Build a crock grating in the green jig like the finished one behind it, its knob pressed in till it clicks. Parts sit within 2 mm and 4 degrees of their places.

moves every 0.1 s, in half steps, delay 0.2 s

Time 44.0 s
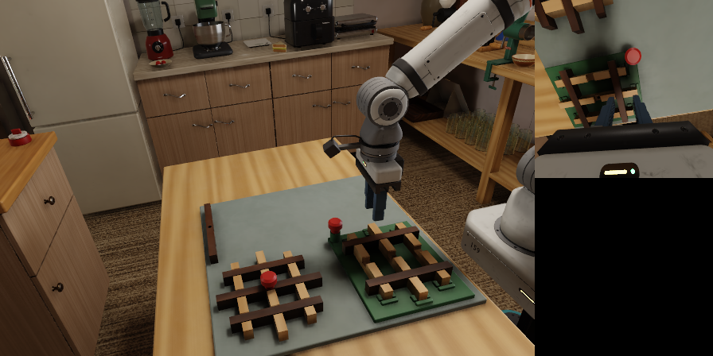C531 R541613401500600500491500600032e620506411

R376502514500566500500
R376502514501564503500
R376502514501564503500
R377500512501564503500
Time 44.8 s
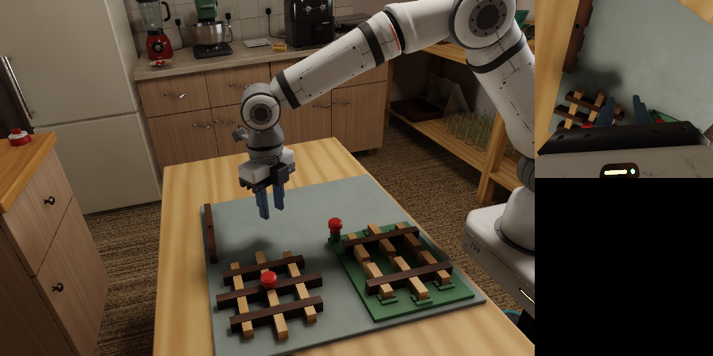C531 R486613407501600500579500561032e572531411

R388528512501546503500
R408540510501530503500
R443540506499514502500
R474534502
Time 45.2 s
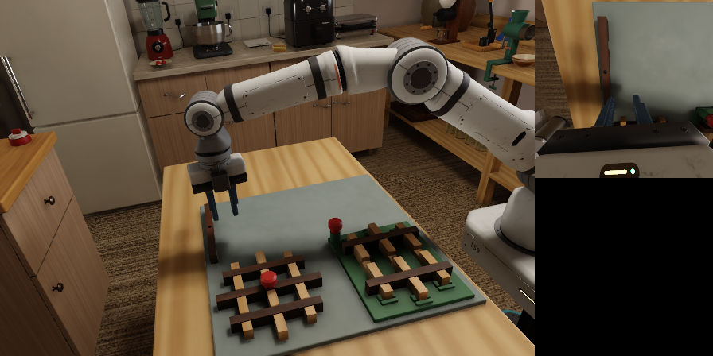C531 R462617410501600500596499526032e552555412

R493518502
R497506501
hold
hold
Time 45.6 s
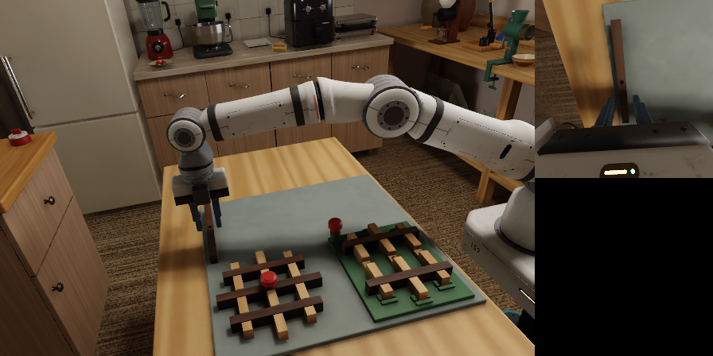C531 R457622410500600500597500523032e549561412

hold
hold
R500522500
R500542500
R499546502500502500500
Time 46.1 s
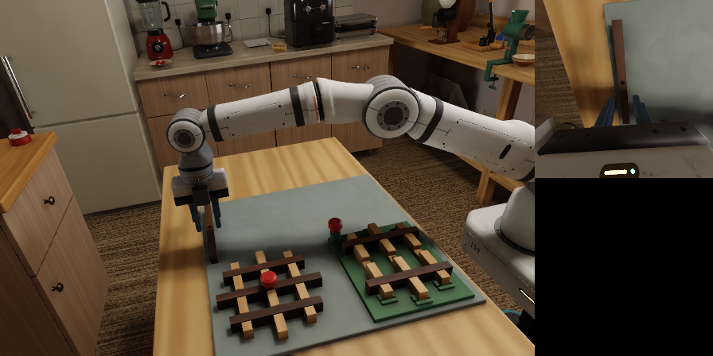C531 R456623411500600500597500523032e549562412

R499532502
R502518501
hold
hold
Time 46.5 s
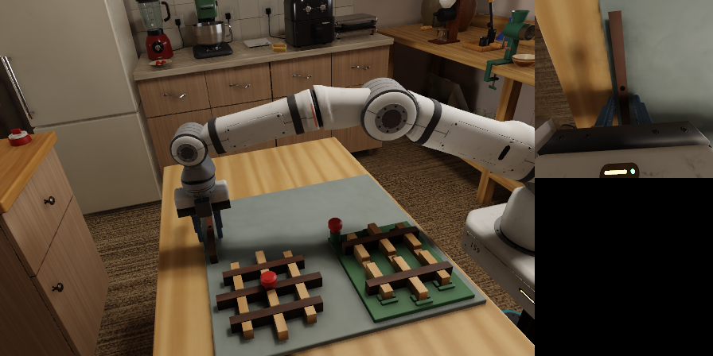C531 R456631411500600500598500522032e548563412

R502498501500500500468
hold
hold
hold
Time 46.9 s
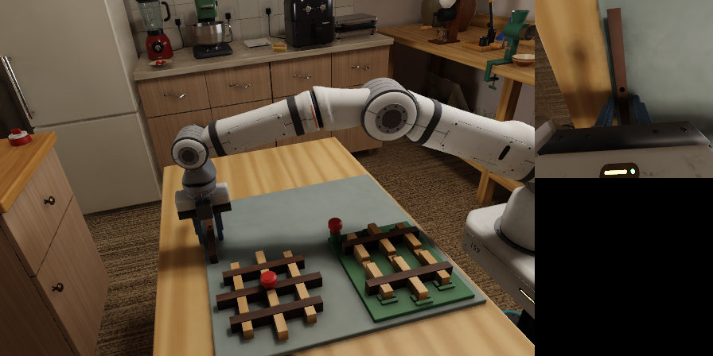C531 R456632411500600500598500522032e549563412

hold
hold
hold
hold
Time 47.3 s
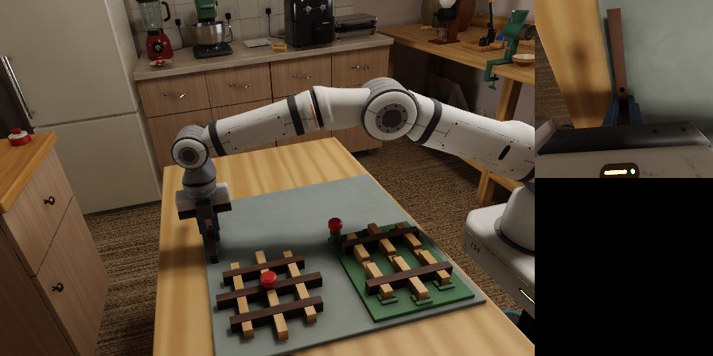C531 R456632411500600500598500522016e549563412

R501478498
R505456498500498500500
R530430492499494502500
R562418486500486500500
R595428478500468500500
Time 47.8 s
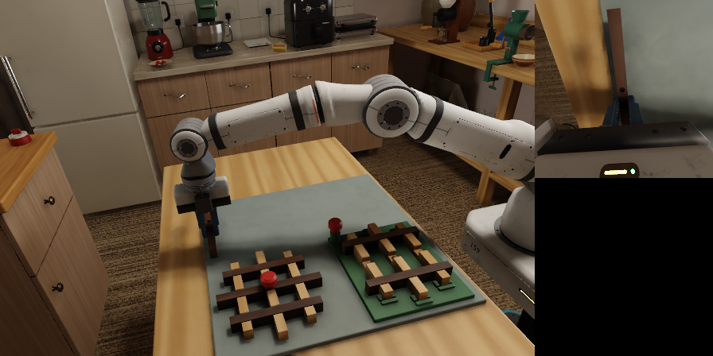C531 R459624410500600500597500524016e551557412

R613456473500450500500
R624480471500440500500
R629490469501436498500
R629498471501434498500
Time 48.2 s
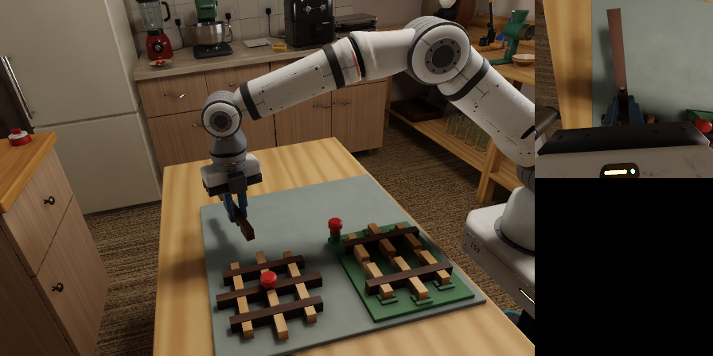C531 R478614405499600500588501548016e565537410

R627500470501434498500
R627500470501434498500
R628500468501434498500
R627500470501434498500
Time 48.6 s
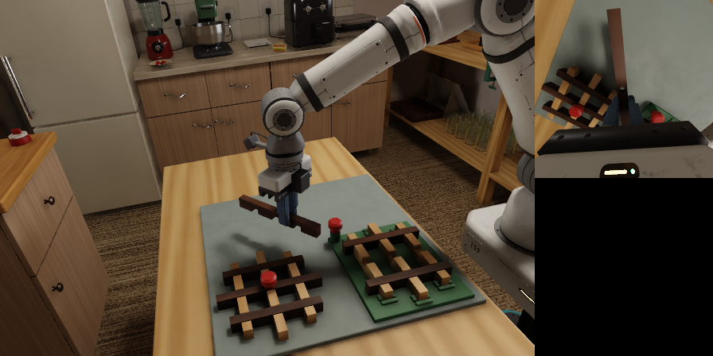C531 R508613398499600500550501587016e592517408

R629498471501434498500
R629500471501434498500
R627504470501438498500
R618514471499450497500
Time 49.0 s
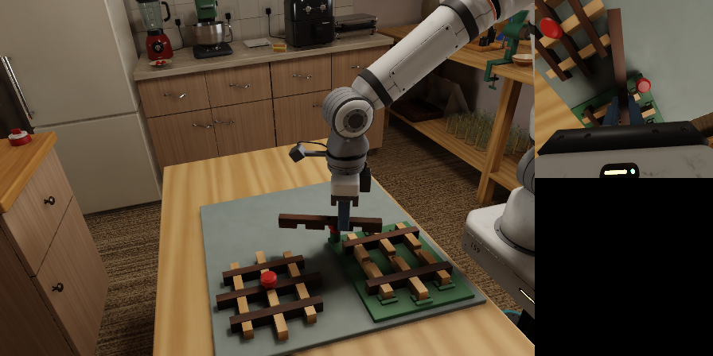C531 R535614392499600500504500600016e613508408

R607524473499464497500
R572530481501480498500
R537528490
R512518496
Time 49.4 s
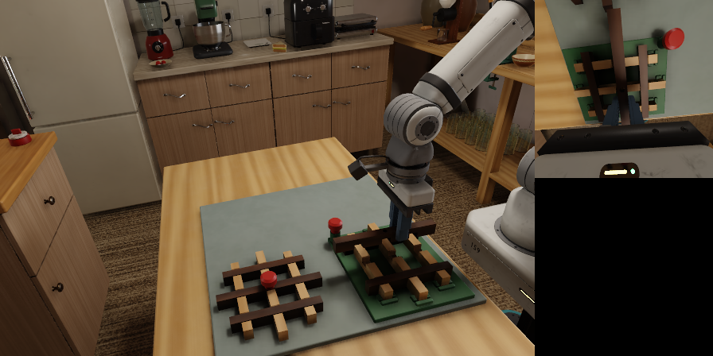C531 R555617387499600500477500597016e626505410

R503506499
R502500501
hold
hold
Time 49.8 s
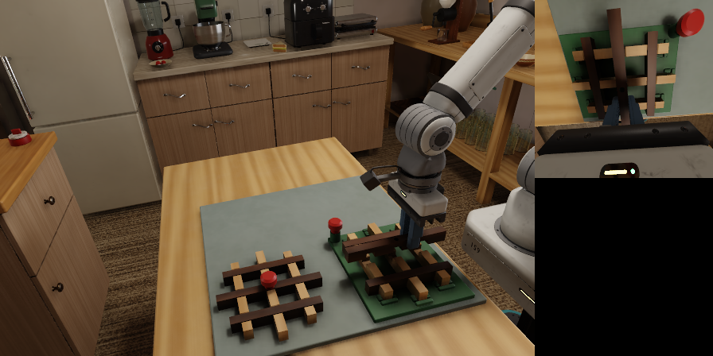C531 R558621386500600500476500597016e627505409

R500510500
R502520501
R502522501
R501518503
R499516502497502501500
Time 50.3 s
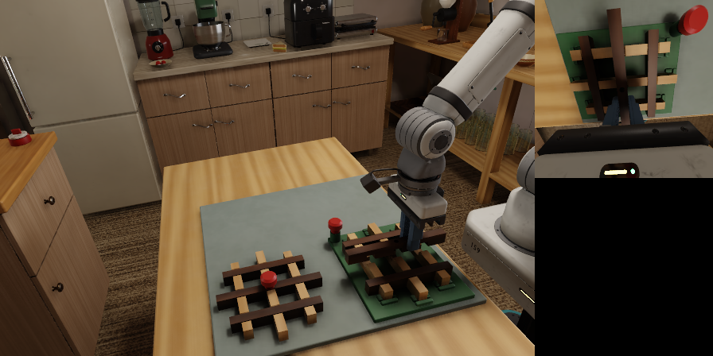C531 R558623386500600500476500597016e626506409

R500518500
R500516500500500500500
R500516500
R502516501
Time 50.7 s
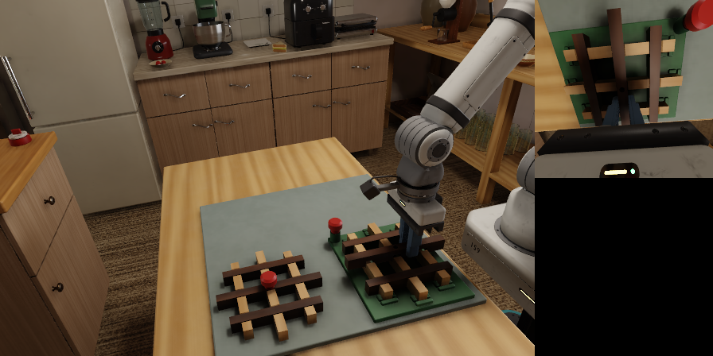C531 R558627386500600499477501597016e624506408

R502514501
R502508501
hold
hold
